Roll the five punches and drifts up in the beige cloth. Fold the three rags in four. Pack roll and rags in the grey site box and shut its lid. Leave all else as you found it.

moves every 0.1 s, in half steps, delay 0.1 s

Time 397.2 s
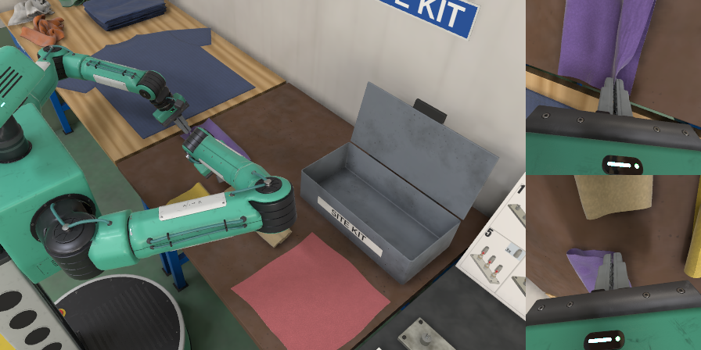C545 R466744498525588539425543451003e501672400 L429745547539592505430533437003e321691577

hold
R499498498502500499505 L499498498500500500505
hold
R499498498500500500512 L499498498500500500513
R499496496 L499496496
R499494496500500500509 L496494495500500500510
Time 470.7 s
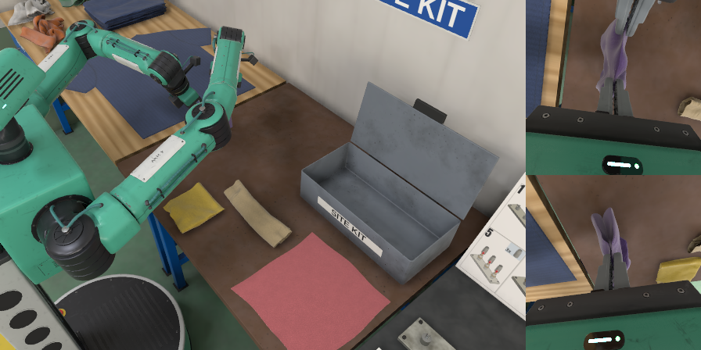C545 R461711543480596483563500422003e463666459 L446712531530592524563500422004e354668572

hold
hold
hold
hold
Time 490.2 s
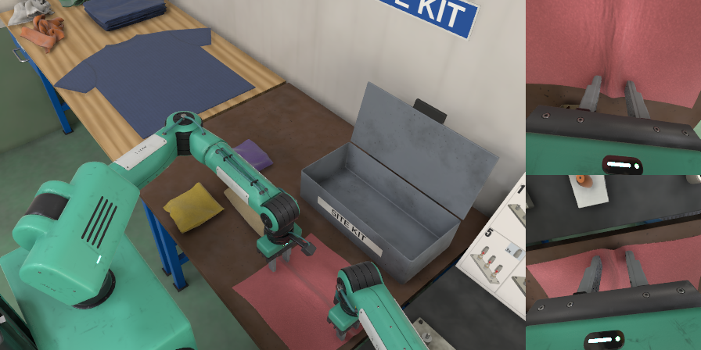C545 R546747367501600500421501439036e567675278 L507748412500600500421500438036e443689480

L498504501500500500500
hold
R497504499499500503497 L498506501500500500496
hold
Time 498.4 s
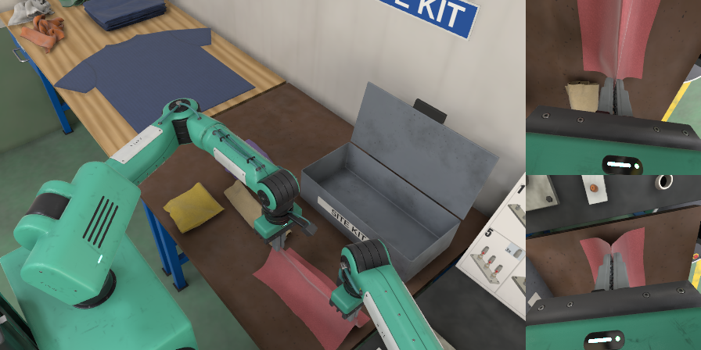C545 R545724366500600500421500438002e566666275 L506726411500600501421500438003e443677480

R480448487 L479448485e499468498
R476450482 L474450482e497470499
R472462479 L472464479
R470474478 L470476478
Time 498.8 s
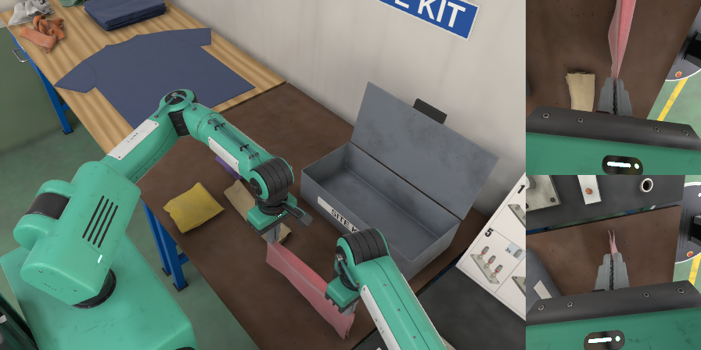C545 R541713363500600500421500438002e565662273 L502714408500600501421500438003e443670479

R464488473 L463490472
R455496468 L457498467
R450500461 L451500463
R454502464 L454502464
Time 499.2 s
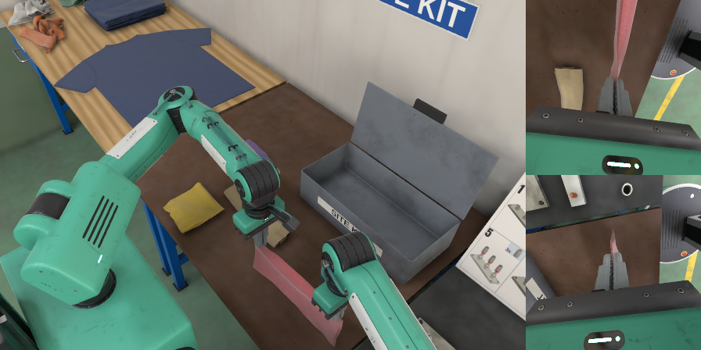C545 R534710357501600500421501438002e563661269 L494711402500600501421500438003e444668479

R467506476 L466508475
R482514488 L482516488
R492530497499500503500e501508497 L492530497
R499540503 L499540503498500501500
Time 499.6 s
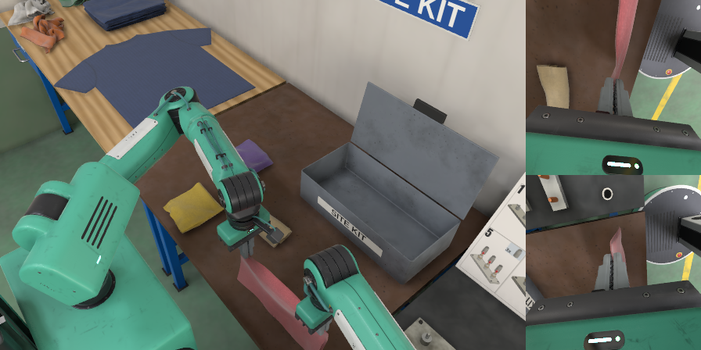C545 R527712351500600500421500438002e563662266 L487713396500600501421500438003e445668478

R511534511498500501500 L512534515
R524526523497500503500 L526524522497500503500
R535520529496500506500 L535520529496500506500
R540516531496500506500 L539518534494500507500
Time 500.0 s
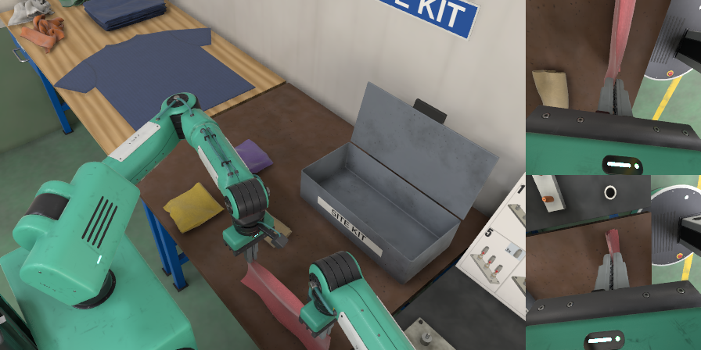C545 R531720354497600498421496438002e564665269 L491721400498600499421497438003e444675479

R538518530496500506500 L537518533494500507500
R533520528493500505500 L531520529494500507500e498512501
R530522527494500507500e508504531 L529522525494500507500
R527522526493500509500 L529522525494500507500
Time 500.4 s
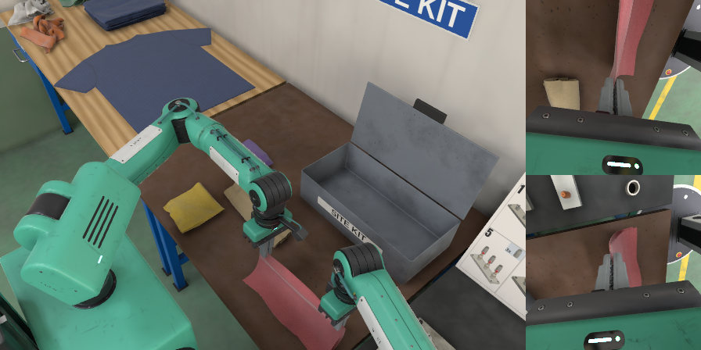C545 R539724360493600494422491439002e566668273 L499725406492600495422491439003e443678480

R527524524493500509500 L527524524493500509500
R527526524493500509500 L527526524491500510500
R529524525491500510500 L528526523491500510500
R528526523491500510500 L528526523493500509500
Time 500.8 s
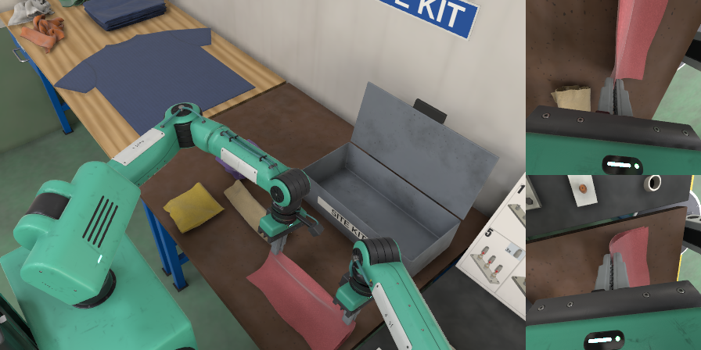C545 R545730366485598489423481439002e567669280 L506731411485598489423481439003e444682479

R528528523493500509500 L529528525493500509500
R527528524493500509500 L527528524491500510500
R523528521491500510500 L523528521491500510500
R519526516492500507500 L520526518495500509500
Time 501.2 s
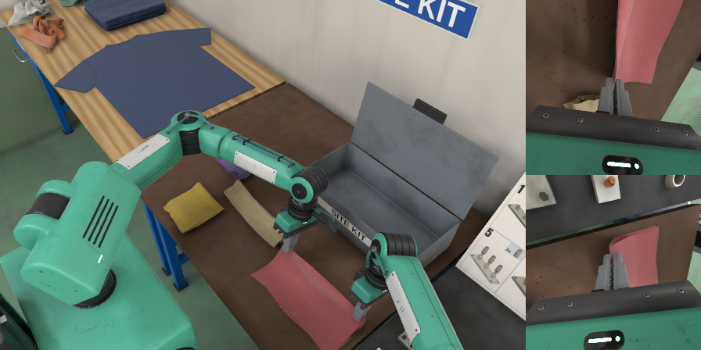C545 R552736371477596482425471441002e569673288 L513738416477596482425471441003e447687477

R517526515494500507500 L517526515495500509500
R513524512494500507500 L513524512494500507500
R508520510496500506500 L508520510495500504500
R505514507497500503500 L505514507497500503500
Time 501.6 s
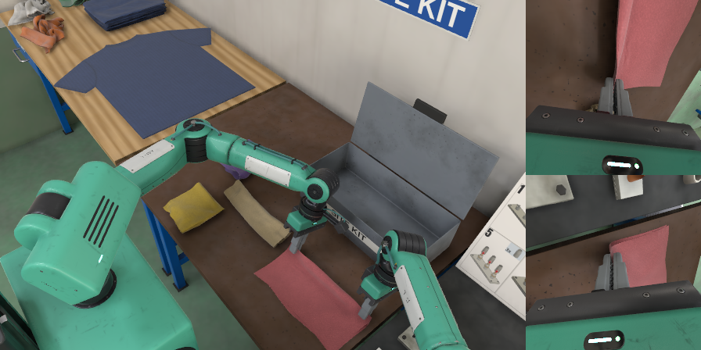C545 R557743374471593477427463443002e569677295 L517744420470593478427463443003e450691475

R501506502 L501506504
hold
L497498499
hold
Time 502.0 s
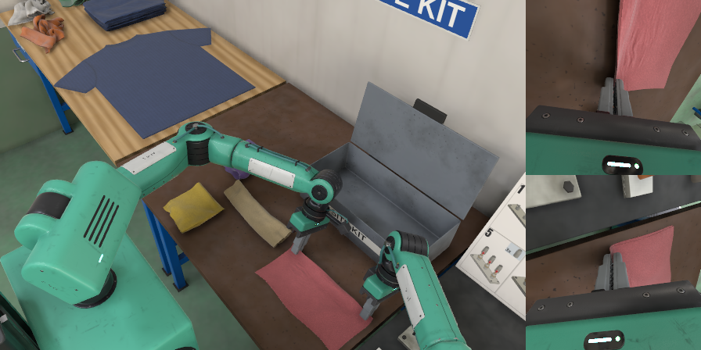C545 R558745375469592476428461443002e570678297 L518746421469592476427461443003e451693474

R498498501500500500510 L498498501500500500505
R499496503500500500506
R499496503500500500510 L500496500499500498513
R501494502 L501496502
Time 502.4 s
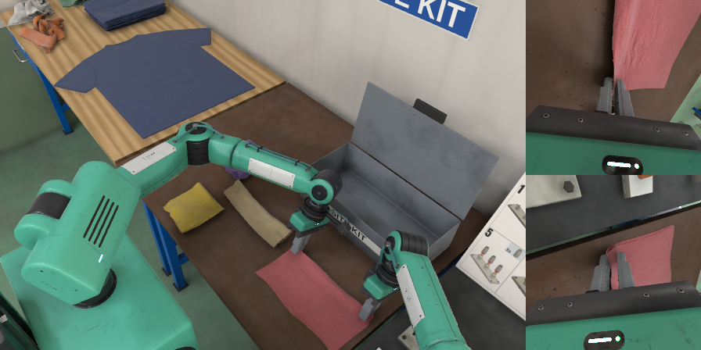C545 R558745375469592476428461443008e570678297 L518746421469592476428461443006e451693474

R501494502500502500519 L501494504502500499509
R503492503501502497500e500492504 L503494503502500499500
R505492507503500497500e500492511 L506494504501500497500
R509492512504500494500 L510492509504498494500
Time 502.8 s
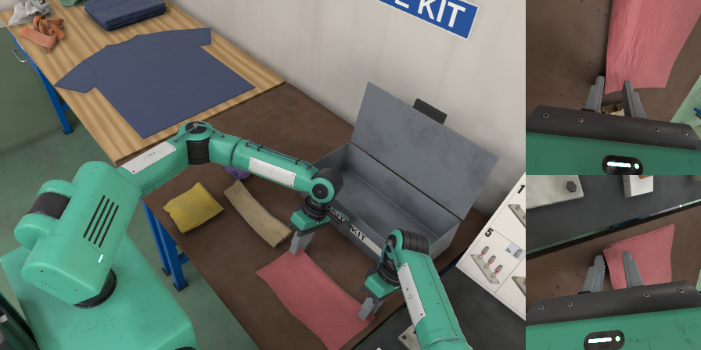C545 R559744376470592476427462444027e570677297 L519745421470592477427462443028e451692474

R514492514507500491500 L514490514507498491500
R519488516511500485500 L517490517511500485500
R522486517514500482505 L520486518514500482504
R513480510514500482500 L513478510514500482500
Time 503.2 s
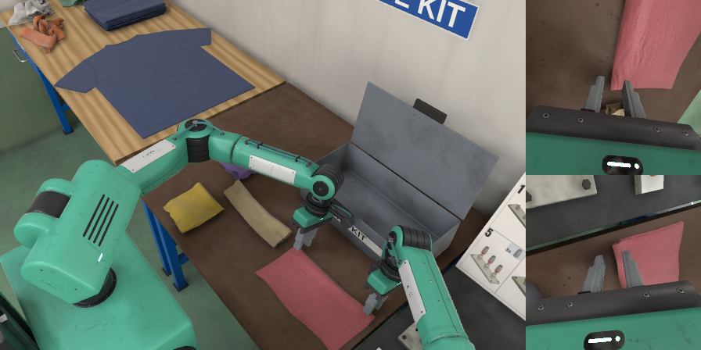C545 R562742379476595482424470442027e569675297 L523744424476595482425470441028e451690474

R501470502513500484510 L501470502513500484505
R491458495512500487500 L492460497511500485500
R488450492510500487503e498492484 L487450494509500486503e489466511
R487454494507500491500e496474484 L486456493509500490500
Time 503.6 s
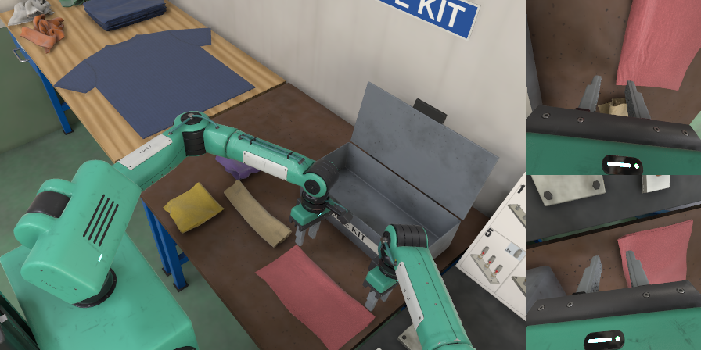C545 R564736380488599491422486440037e569672291 L524737425489599491422486439037e449685476

R489466494506500493500e496476491 L489466494506500493500
R494480496e499492496 L494480496
Re500500500
hold
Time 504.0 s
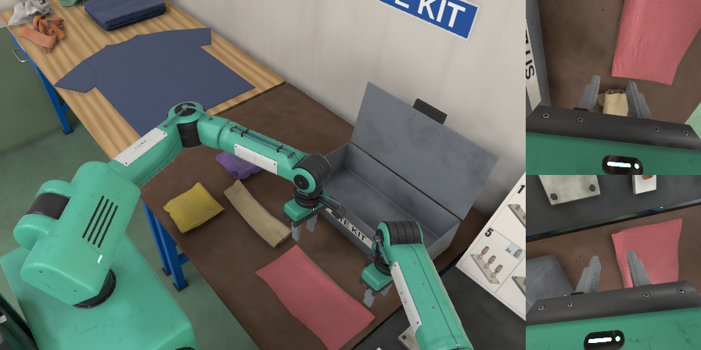C545 R562729378494600496421493439040e568668288 L522730424495600496422493438040e447679477

hold
R496496501500496500500 L493498494499496498500
R495496504503490501503 L489496489500492496503
R495494509505484502500 L484494481500486496500
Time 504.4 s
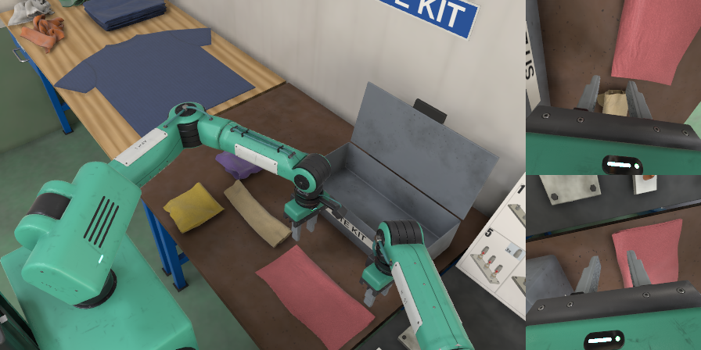C545 R562729379494600496422493437041e568668288 L522730423496600495423494437041e446680478

R494492513506480504500 L481492473498480494500
R493490516509474505500 L478490466498474490500
R493490516509470505504 L475490463498470490504
R491490516510468503500 L473488459496468491500
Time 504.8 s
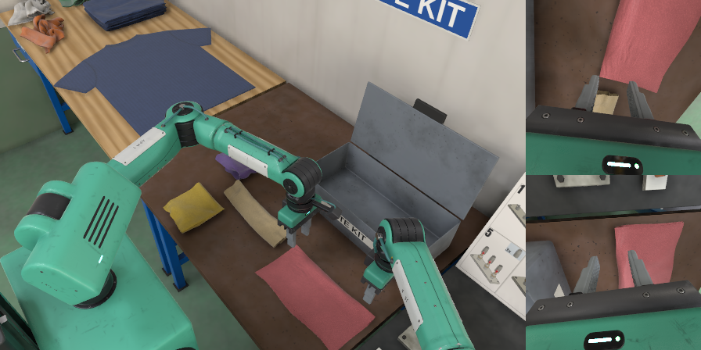C545 R561727382491600500435494424047e569669289 L518729417502600495434497424047e444680479

R490490519510466503500 L474490456496466491500
R488492520510464503500 L477492458498464490500
R488494518508466503504 L479494459499466492504e504492499
R487496516505470502500e501500519 L483496464498468494500
